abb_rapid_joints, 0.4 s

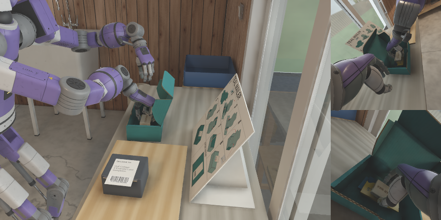R joints 88 -8 -91 72 26 -79 84, 511 176 45, 2 -1 -100, 100 4 2, 40, tips 16 15 125, 23 70 126, 6 70 126, -10 43 56. L joints 43 63 -7 97 90 -78 -42, 468 358 157, 0 0 -100, -61 79 0, 29, tips 15 -25 124, 24 -69 125, 6 -69 125, -10 -40 66. Torso joints 448. Base. Camera 700 -872 646, -9 88 -47, 99 11 1
T_ROB_R: MoveAbsJ [87.7,-8.1,-90.9,71.6,25.8,-79.1,84.1], vmax, fine, tool0;
T_ROB_R: g_MoveTo 39.6;
T_ROB_R: Set_thumb [15.8,15.0,124.5];
T_ROB_R: Set_index [23.0,69.6,125.6];
T_ROB_R: Set_middle [6.1,69.7,125.7];
T_ROB_R: Set_ring [-10.2,43.5,55.8];
T_ROB_L: MoveAbsJ [43.0,62.9,-6.7,96.8,89.9,-77.9,-41.9], vmax, fine, tool0;
T_ROB_L: g_MoveTo 28.5;
T_ROB_L: Set_thumb [14.6,-25.5,124.4];
T_ROB_L: Set_index [23.6,-68.8,125.2];
T_ROB_L: Set_middle [6.0,-69.2,125.0];
T_ROB_L: Set_ring [-10.1,-40.2,65.7];
Set_torso [447.6];
Set_base [0.0,0.0,0.0];

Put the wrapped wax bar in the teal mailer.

T_ROB_R: MoveAbsJ [87.1,-7.8,-91.2,71.4,25.2,-78.3,84.3], vmax, fine, tool0;
T_ROB_R: g_MoveTo 38.4;
T_ROB_R: Set_thumb [15.3,14.3,124.5];
T_ROB_R: Set_index [23.1,69.6,125.6];
T_ROB_R: Set_middle [6.1,69.6,125.7];
T_ROB_L: MoveAbsJ [43.0,62.9,-6.7,96.8,89.9,-77.9,-42.0], vmax, fine, tool0;
T_ROB_L: g_MoveTo 29.1;
T_ROB_L: Set_thumb [14.7,-25.8,124.3];
T_ROB_L: Set_index [23.5,-69.2,125.3];
T_ROB_L: Set_middle [6.0,-69.5,125.0];
T_ROB_L: Set_ring [-10.1,-40.2,65.1];
Set_base [0.0,0.1,0.0];
